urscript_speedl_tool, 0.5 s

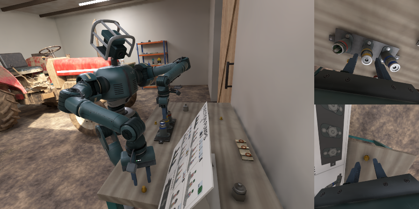R -93 442 416, 1 100 -1, -98 1 -19, 37. L 14 393 847, -1 100 0, -18 0 -98, 50. Base. Camera 495, -3 35 93, 100 9 0

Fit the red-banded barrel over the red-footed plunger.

speedl(in_tool([0.000, 0.000, 0.000, 0.00, 0.00, 0.00]), a=5) # right
rq_move(168) # right
speedl(in_tool([-0.116, 0.062, -0.056, 0.00, 0.00, 0.00]), a=5) # left
rq_move(135) # left
set_base([0.000, 0.000, 0.000])
